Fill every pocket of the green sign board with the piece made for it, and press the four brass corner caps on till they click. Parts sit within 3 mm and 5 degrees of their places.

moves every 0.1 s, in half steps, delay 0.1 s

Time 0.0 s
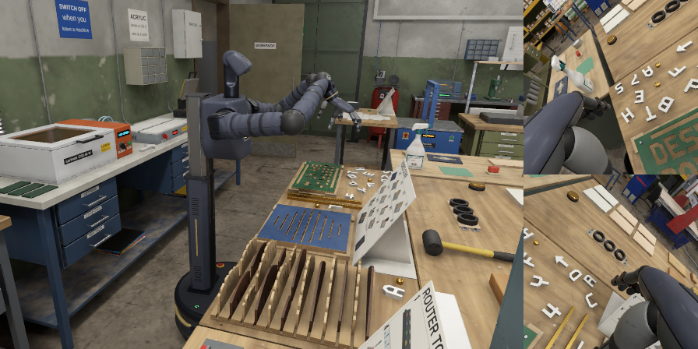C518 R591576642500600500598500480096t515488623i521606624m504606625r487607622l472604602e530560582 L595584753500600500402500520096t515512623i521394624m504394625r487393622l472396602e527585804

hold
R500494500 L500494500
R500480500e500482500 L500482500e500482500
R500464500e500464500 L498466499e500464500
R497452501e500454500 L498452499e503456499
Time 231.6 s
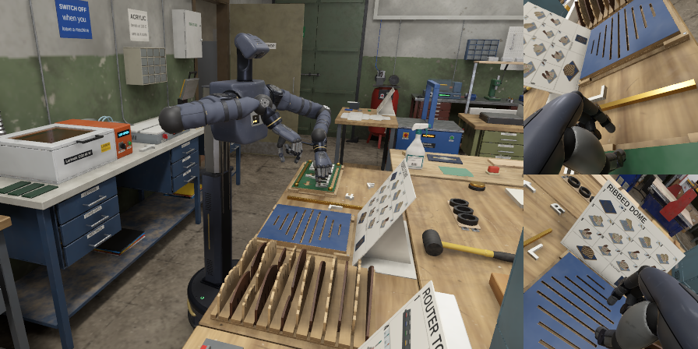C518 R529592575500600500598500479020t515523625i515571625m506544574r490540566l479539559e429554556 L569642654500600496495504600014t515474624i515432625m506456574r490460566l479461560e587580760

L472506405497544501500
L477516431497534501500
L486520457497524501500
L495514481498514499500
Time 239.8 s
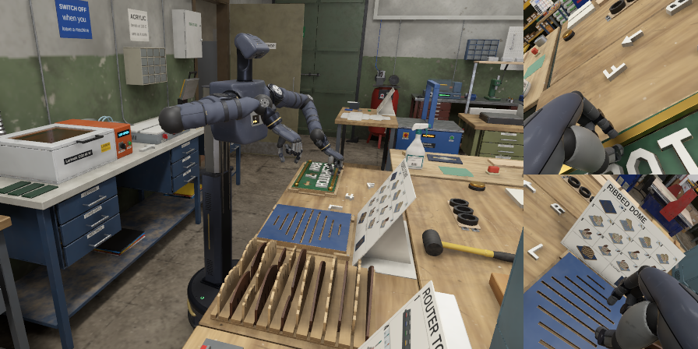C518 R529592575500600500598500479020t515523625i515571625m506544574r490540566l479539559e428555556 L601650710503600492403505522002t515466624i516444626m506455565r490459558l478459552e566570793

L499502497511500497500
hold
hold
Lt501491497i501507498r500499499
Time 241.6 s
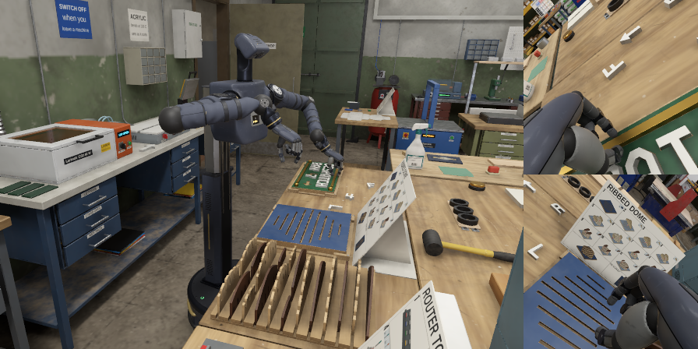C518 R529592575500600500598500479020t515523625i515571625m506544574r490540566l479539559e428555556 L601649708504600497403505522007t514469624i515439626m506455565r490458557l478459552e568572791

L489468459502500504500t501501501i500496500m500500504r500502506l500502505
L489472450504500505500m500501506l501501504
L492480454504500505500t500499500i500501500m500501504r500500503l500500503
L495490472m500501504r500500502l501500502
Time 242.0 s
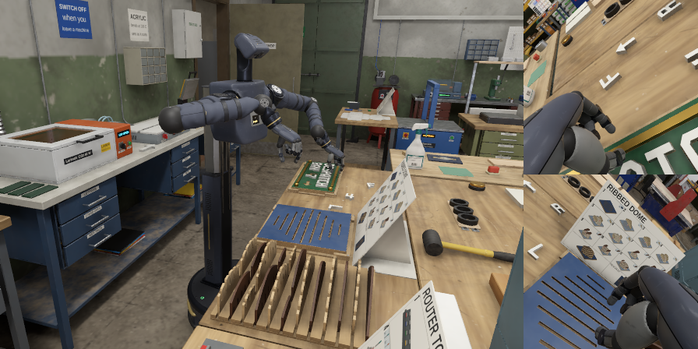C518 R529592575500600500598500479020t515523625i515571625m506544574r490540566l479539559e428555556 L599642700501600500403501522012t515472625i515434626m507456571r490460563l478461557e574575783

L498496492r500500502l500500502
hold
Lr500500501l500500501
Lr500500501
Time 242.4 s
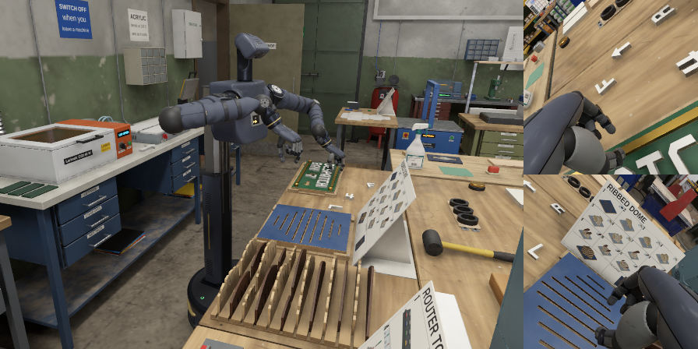C518 R529592575500600500598500479020t515523625i515571625m506544574r490540566l479539559e428555556 L599641697501600500402501522011t515472624i515434626m507457574r490460565l478460559e575575782

hold
L508502493t500506500i500494500
L525500484
L543500474500502500500
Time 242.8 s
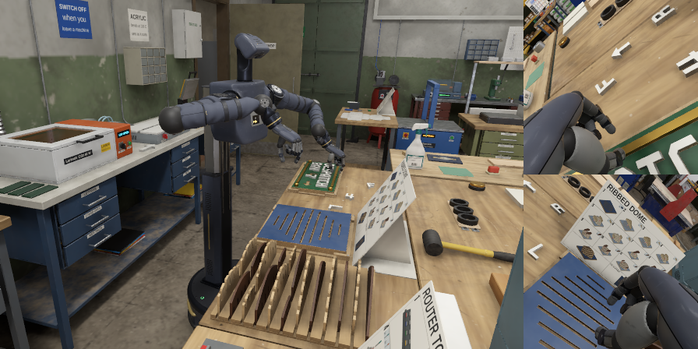C518 R529592575500600500598500479020t515523625i515571625m506544574r490540566l479539559e428555556 L600642696501600500403501522016t515475624i515432626m507457574r490460566l478461560e576576781

L559500462
L573500454
L581500447499502497500e532506449
L584500447e530506448
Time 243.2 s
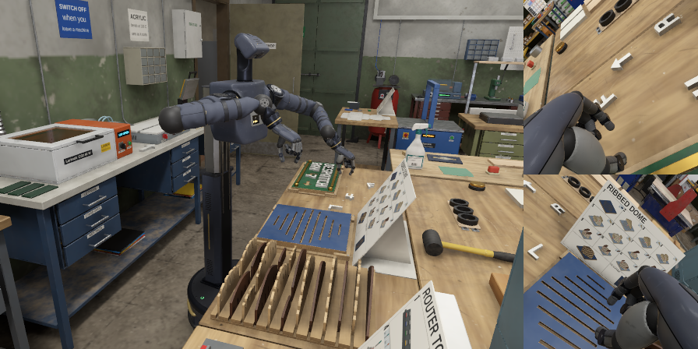C518 R529592575500600500598500479020t515523625i515571625m506544574r490540566l479539559e428555556 L614642688500600500403500523020t515478624i515429626m507457574r490460566l478461560e582578772

L584498447499502497500e527512442
L584500447499502497500e525510441
L584500447498502496500e524506438
L586500448498502496500
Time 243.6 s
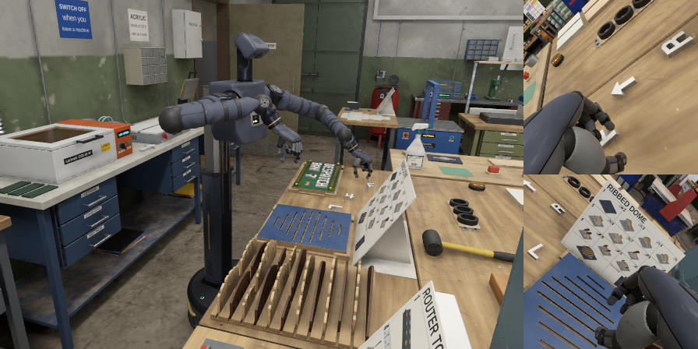C518 R529592575500600500598500479020t515523625i515571625m506544574r490540566l479539559e428554556 L632642676502600500403502525020t515478624i515429626m507457574r490460566l478461560e587580758

L587502446
L580506449499502497500
L571514453
L554522466499502497500
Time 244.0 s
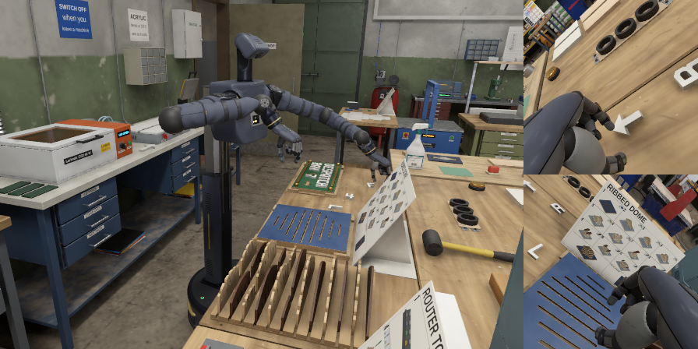C518 R529592575500600500598500479020t515523625i515571625m506544574r490540566l479539559e428554556 L648642666503600499404503526020t515478624i515429626m507457574r490460566l478461560e590581746

L534528481
L517526491
L504514498499500497500
hold
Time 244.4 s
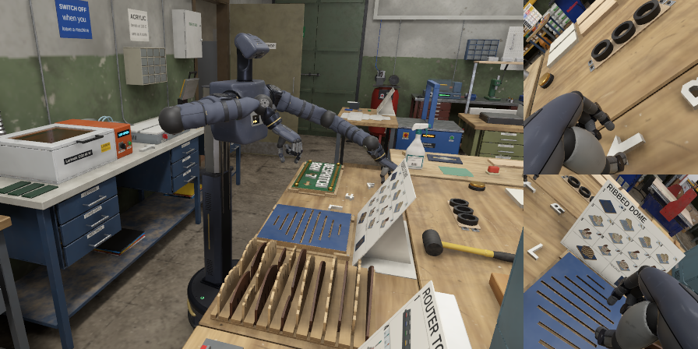C518 R529592575500600500598500479020t515523625i515571625m506544574r490540566l479539559e428554556 L657648660503600499404503527020t515478624i515429626m507457574r490460566l478461560e591584736

hold
L500500500
L500502500t500496500i500505500
L500512500t500495500e501498498
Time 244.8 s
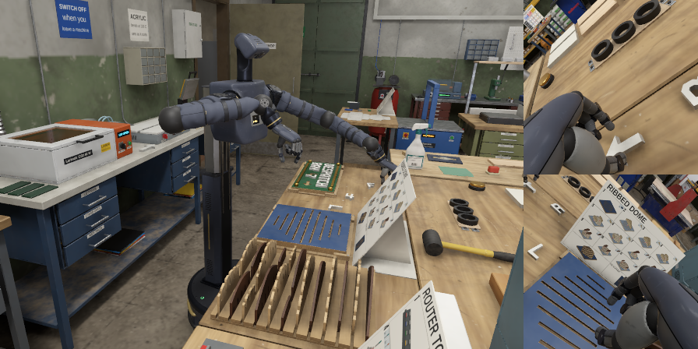C518 R529592575500600500598500479020t515523625i515571625m506544574r490540566l479539559e428554556 L657648660504600499404504527019t515477624i515430626m507457574r490460566l478461560e591584736

L499524502i500506500
L499526502t500496500i500506500
L499524502t500497500i500506500
L500518500499500497500t500497500i500506500
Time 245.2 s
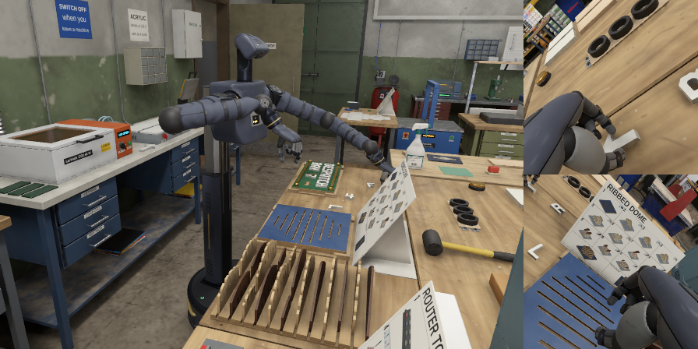C518 R529592575500600500598500479020t515523625i515571625m506544574r490540566l479539559e428555556 L657653661504600499404504527009t515471624i515437626m507457574r490460566l478461560e590586735

L500514500t500496500i501506500
L500508500i501506500
L500504500t500496500i501506500
Lt500498500i500504499
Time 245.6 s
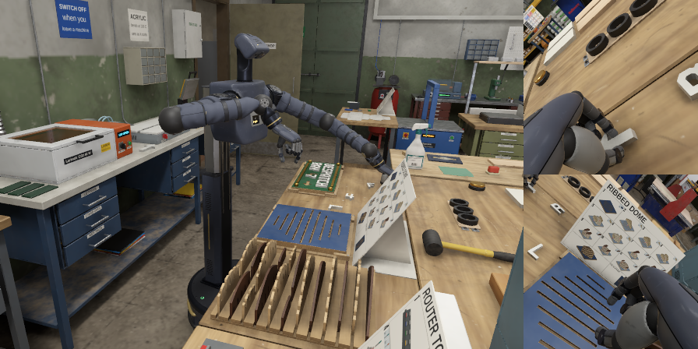C518 R529592575500600500598500479020t515523625i515571625m506544574r490540566l479539559e429555556 L657655661505600498404506527004t515469624i516442626m507457574r490460566l478461560e590587735

Lt501494498i501507497m500500498r500500498l501500498
Lt501493498i501508497m500500497r500500497
Lt501491498i502509497m500500497r500500497l501500497
Lm500500497r500500497
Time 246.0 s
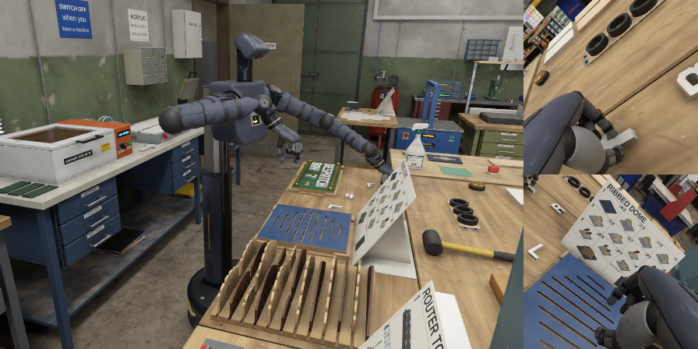C518 R529592575500600500598500479020t515523625i515571625m506544574r490540566l479539559e429555556 L657655661505600498404505527003t515468624i516444626m507457571r490460563l479461557e590587735

L500500500m500500497r500500497l500500498
L500490500m500500497r500500497l500500498
L500476500500502500500
L496458502500516500500m500500497r500499498l501499498
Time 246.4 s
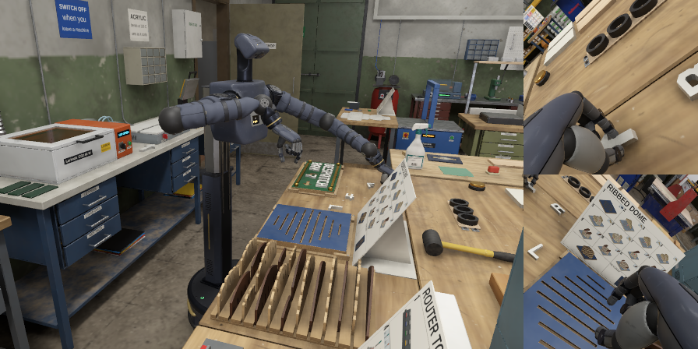C518 R529592575500600500598500479020t515523625i515571625m506544574r490540566l479539559e429555556 L657653660505600498404505528003t515468624i517443626m507457568r490460560l479461555e590586736

L485446505500532500500
L462446510500554500500
L435456516499570502500m500499498r500499498l500499499e498462580
L419474520499578502500e491464580
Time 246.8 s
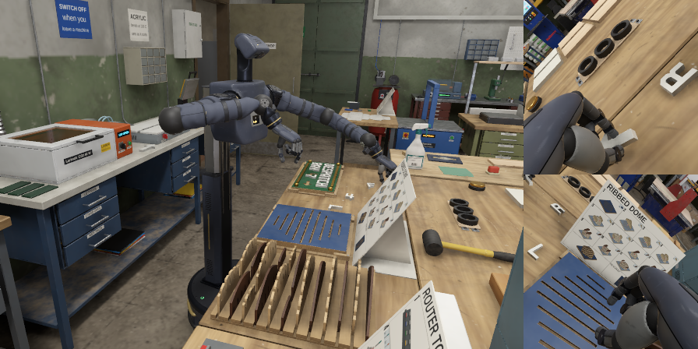C518 R529592575500600500598500479020t515523625i515571625m506544574r490540566l479539559e428555556 L649643662504600497421505561003t515468625i517443626m507456565r490459559l479459553e591579749

L413488524500580500500
L411496523500580500500
L412500521499580502500
L410502520501580503500
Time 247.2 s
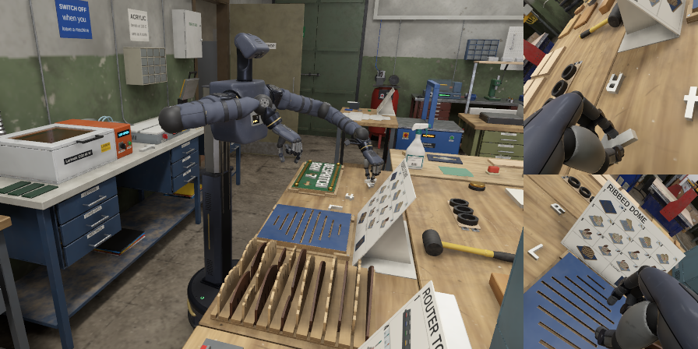C518 R529592575500600500598500479020t515523625i515571625m506544574r490540566l479539559e428554556 L630641667503600495468505595004t515468625i517443626m507455564r490458557l479459553e587575762

L410502520501580503500
L410500520499580502500
L409500522499580502500
L409500522501580503500
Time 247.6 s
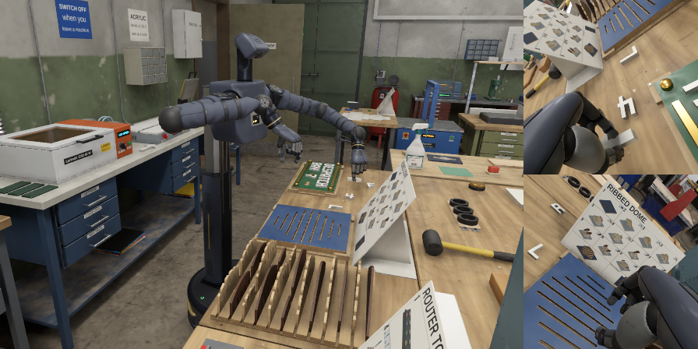C518 R529592575500600500598500479020t515523625i515571625m506544574r490540566l479539559e428554556 L610641672500600495527505596004t515468625i517443626m507455564r490458557l479459553e585577765

L410502520501580503500e504504489
L410500520501580503500
L410500520502580501500
L410502520502580501500
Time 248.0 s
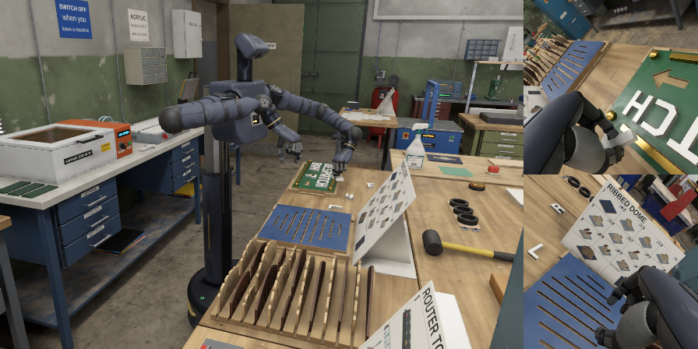C518 R529592575500600500598500479020t515523625i515571625m506544574r490540566l479539559e428554556 L591641676497600496576505565004t515468625i517443626m507455564r490458557l479459553e586578763

L409502522502580501500
L409502522502580501500e512506463
L413506519502578501500e513506457
L424514516502570501500e512510456
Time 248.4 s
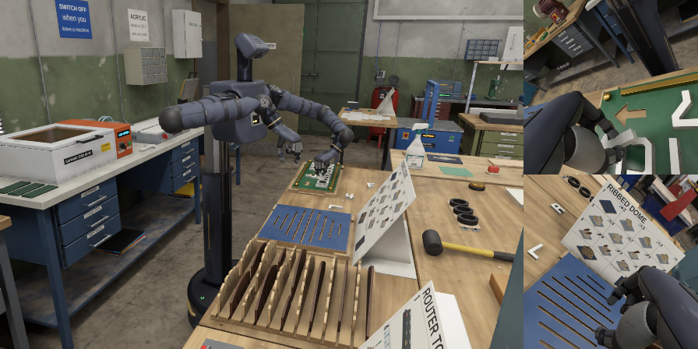C518 R529592575500600500598500479020t515523625i515571625m506544574r490540566l479539559e428554556 L574641680496600498598504518004t515468625i517443626m507455564r490458557l479459553e587580758

L438520515502560501500
L462522510502544501500t502492498
L479522504502528501500
L492514502502514501500
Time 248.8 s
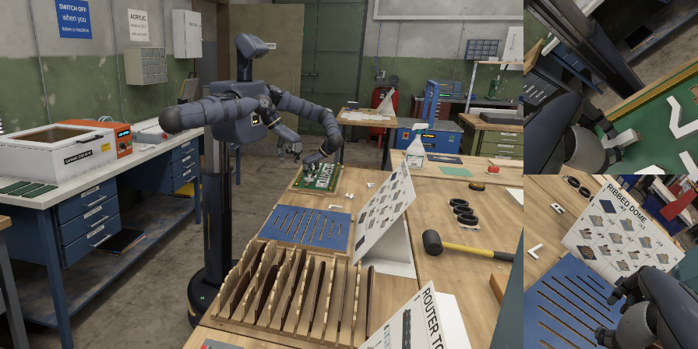C518 R529592575500600500598500479020t515523625i515571625m506544574r490540566l479539559e428555556 L562645683495600501598505479004t516468625i517443626m507455564r490458557l479459553e589582750

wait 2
L500500500
hold
L497504501496498500500
L494508499491496499500
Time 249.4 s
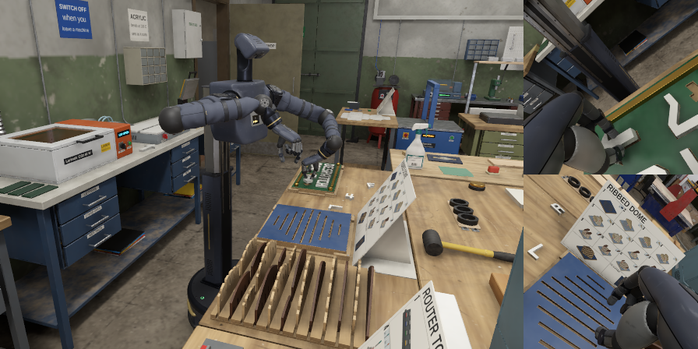C518 R529592575500600500598500479020t515523625i515571625m506544574r490540566l479539559e428555556 L562647683495600501597505475004t516468625i517443626m507455564r490458557l479459553e589584749

L496512500
L497512501
L498510499
L500508500
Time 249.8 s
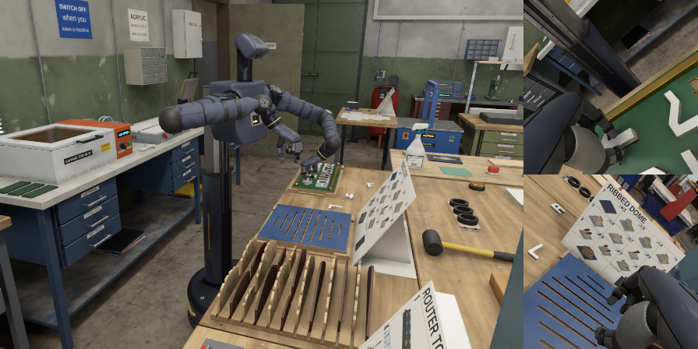C518 R529592575500600500598500479020t515523625i515571625m506544574r490540566l479539559e428555556 L561649683495600497597504477004t516468625i517444626m507455564r490458557l479459553e588585750

L500506500
hold
hold
L498500499500498500500i500507498
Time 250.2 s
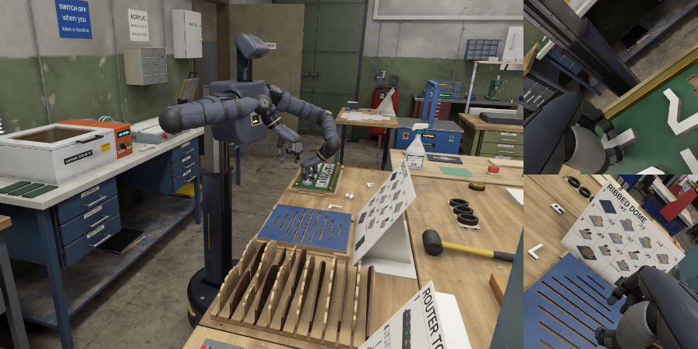C518 R529592575500600500598500479020t515523625i515571625m506544574r490540566l479539559e428555556 L561650683495600497597504477004t516468625i517444626m507455564r490458557l479459553e588585750

L497498501
L497498501499498497500
L496498500498496496500
L497502498499496497500
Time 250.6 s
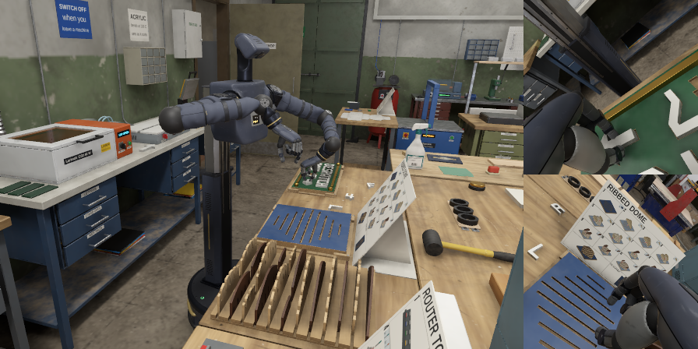C518 R529592575500600500598500479020t515523625i515571625m506544574r490540566l479539559e428555556 L561649683497600497598502479004t516469625i516444626m507456564r490458557l479459553e588585751

L498504499
L498504499
L498504499
hold
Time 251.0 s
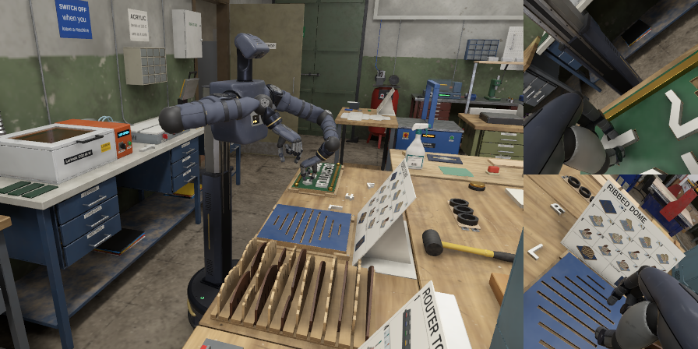C518 R529592575500600500598500479020t515523625i515571625m506544574r490540566l479539559e428555556 L561650683498600497598502479004t516469625i516445626m507456564r490458557l479459553e588585751

hold
L498502499
L498498499
L498492499500502500500
L498488499
L498488499
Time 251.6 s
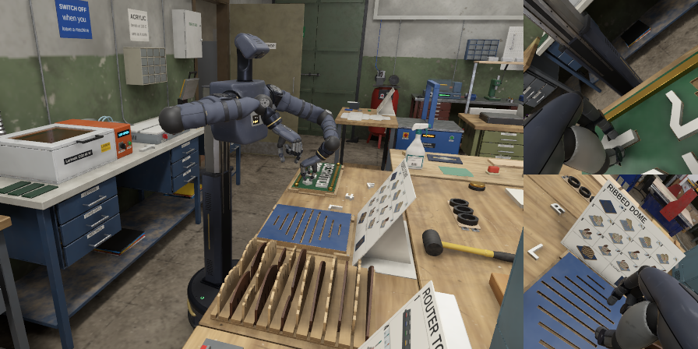C518 R529592575500600500598500479020t515523625i515571625m506544574r490540566l479539559e428555556 L561649682498600497598502478004t516469625i516444626m507456564r490458557l479459553e588584751

L500490500
hold
hold
hold
hold
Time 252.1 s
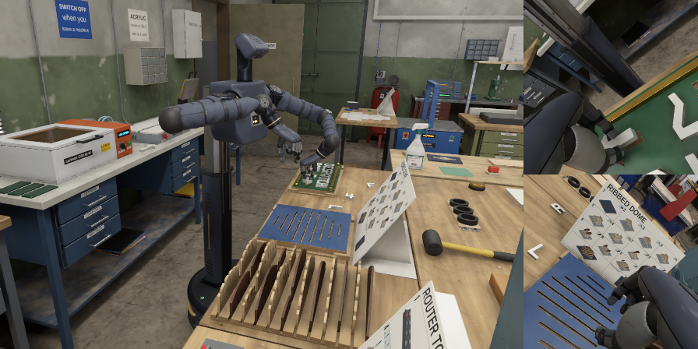C518 R529592575500600500598500479020t515523625i515571625m506544574r490540566l479539559e428555556 L561647682498600497598502479004t516469625i516444626m507456564r490458557l479459553e588584751

hold
Lt500490497
L500498500
hold
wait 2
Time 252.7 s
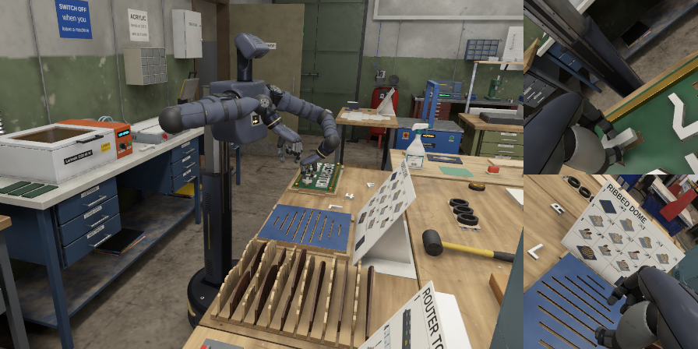C518 R529592575500600500598500479020t515523625i515571625m506544574r490540566l479539559e428555556 L561647682498600497598502479003t515467624i516443626m507456564r490458557l479459553e588584751

L501504503500504504500
L502506504499508506500
L502510501
L500510500
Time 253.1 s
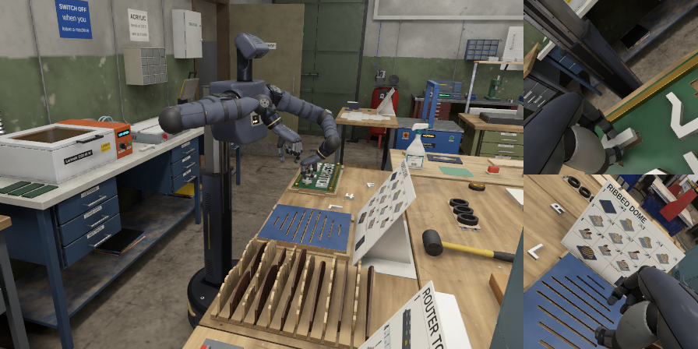C518 R529592575500600500598500479020t515523625i515571625m506544574r490540566l479539559e428555556 L561648683495600496597504475003t515467624i516443626m507456564r490458557l479459553e588585750

L500510500
L500508500
hold
L500506500
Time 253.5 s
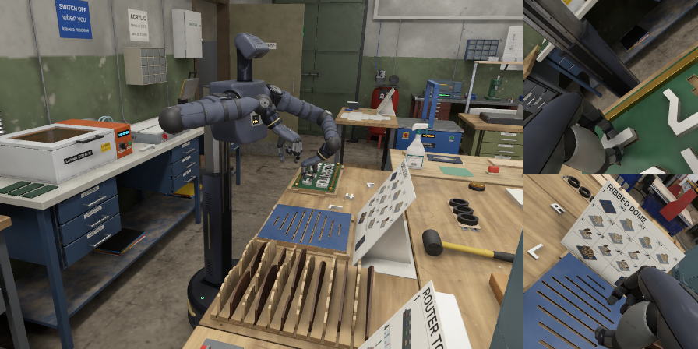C518 R529592575500600500598500479020t515523625i515571625m506544574r490540566l479539559e428554556 L561649683495600496597504475003t515468624i516443626m507456564r490458557l479459553e588585750

hold
hold
L499502502
L499498502
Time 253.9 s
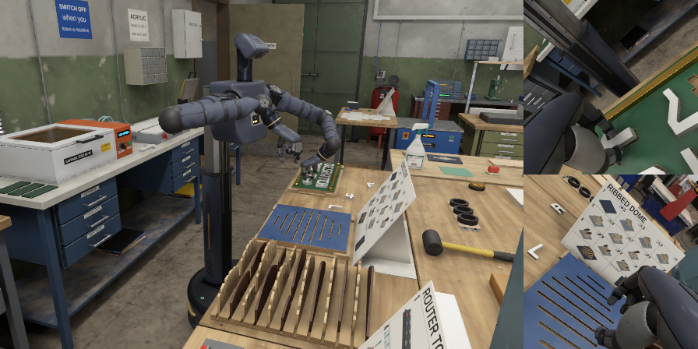C518 R529592575500600500598500479020t515523625i515571625m506544574r490540566l479539559e428555556 L561649683495600496597504475003t515468624i516443626m507456564r490458557l479459553e588585750

L500500500499502497500
L502500501498504496500
L501502503
L499506502
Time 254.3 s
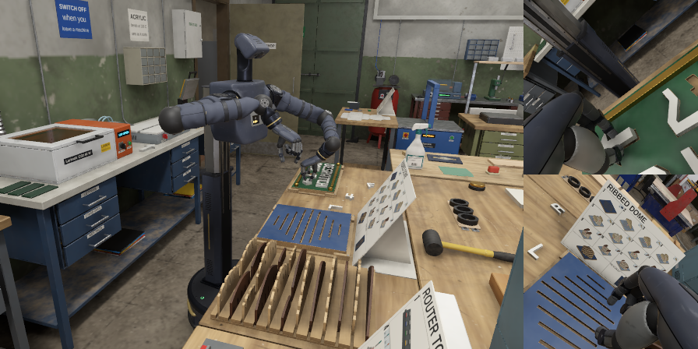C518 R529592575500600500598500479020t515523625i515571625m506544574r490540566l479539559e428555556 L561649683496600495596502473003t515467624i516443626m507456564r490458557l479459553e588585751

hold
L498502499
L498502499
hold
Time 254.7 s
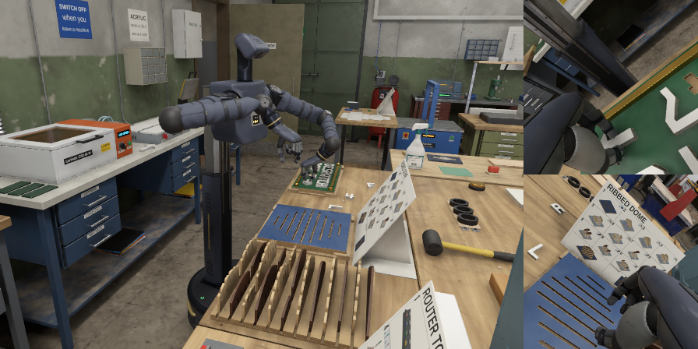C518 R529592575500600500598500479020t515523625i515571625m506544574r490540566l479539559e428555556 L561650683496600495596502473003t515468624i516443626m507456564r490458557l479459553e588585751

hold
Lt500495499i501504499
L500504500t500499500i500499500
L500502500t500501500i500498500
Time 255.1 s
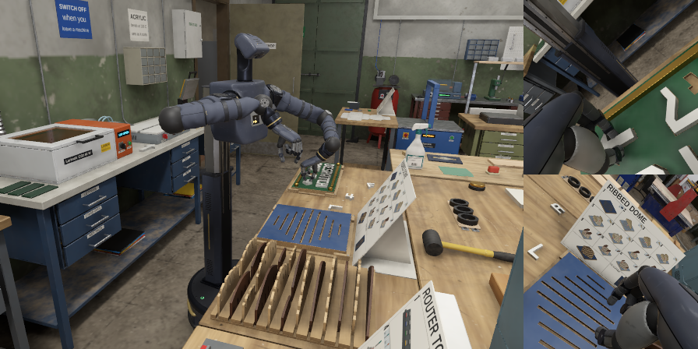C518 R529592575500600500598500479020t515523625i515571625m506544574r490540566l479539559e428555556 L561650683496600495596502473004t515468624i516443626m507456564r490458557l479459553e588585751

L499500502t500503500i499497500
L500488500t500504500i499496500
L500476500t500507500i499491500m500500502r500500502l500501502
L500466500t500505500m500502504r500502503
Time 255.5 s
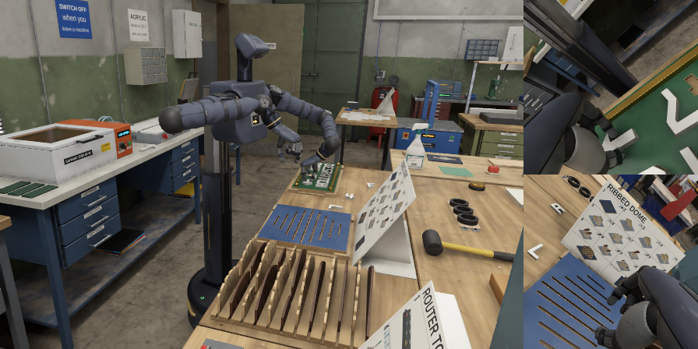C518 R529592575500600500598500479020t515523625i515571625m506544574r490540566l479539559e428555556 L561647683496600495596502473012t515473625i515438626m507456565r490458558l479459553e588584751

L500466500t500501500m500503505r500501506l501502503e506480501
L500478500t500497500i500499500m500502504l501502503
Li500500499m500500502r500500504l501501503
Lm500500502l500500502
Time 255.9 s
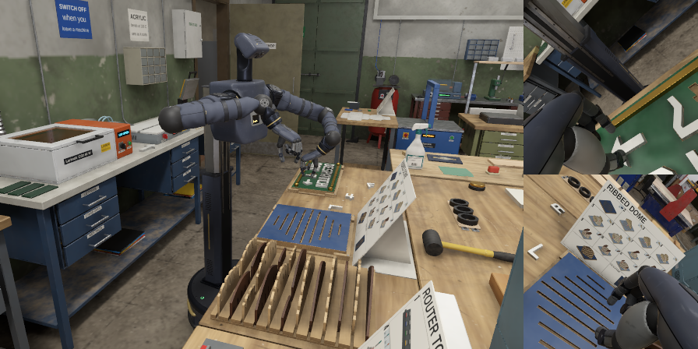C518 R529592575500600500598500479020t515523625i515571625m506544574r490540566l479539559e428554556 L561643683496600495596502473012t515473625i515434625m507458570r490460564l479461557e589582751

Lm500500502r500500502l500500502
L500500500500498500500t500504500i500496500m500500502
L507498495501484498500t500513500i500488500m499499502
L519498488501466498500t500513500i500487500l500500501
L530500480500448500500
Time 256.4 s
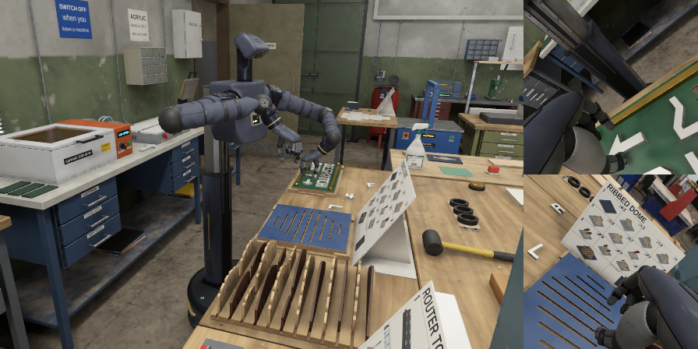C518 R529592575500600500598500479020t515523625i515571625m506544574r490540566l479539559e428554556 L563643682498600496599502486028t515483625i515423625m506457573r490460566l479461559e589581753

L536500477500434500500m500499502
L541498473500424500500
L545498470500416500500e490490538
L546498469500414500500e490486538
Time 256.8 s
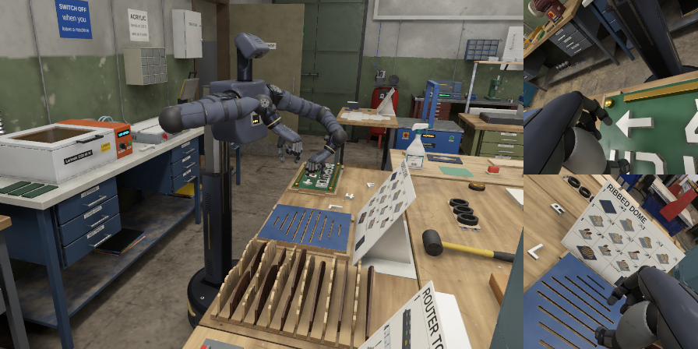C518 R529592575500600500598500479020t515523625i515571625m506544574r490540566l479539559e428554556 L571642677500600496595502533033t515486625i515420625m506457574r490460566l479461560e587581758

L545496466500414500500
L544498468499416502500
L546500469499416502500
L546498469500416500500
